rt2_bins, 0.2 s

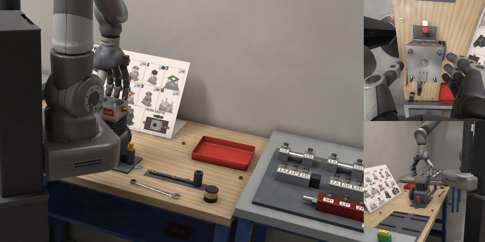R 256 265 1003, 0 0 -100, 75 66 0, 102, tips 0 -64 176, 30 61 178, 0 61 178, -30 61 178. Base. Camera -321 -1184 1596, 47 79 -39, 88 -48 9

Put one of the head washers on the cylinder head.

0 128 128 146 128 128 128 83 128 128 128 128 128 128 128 128 128 128 128 128 128 128 128
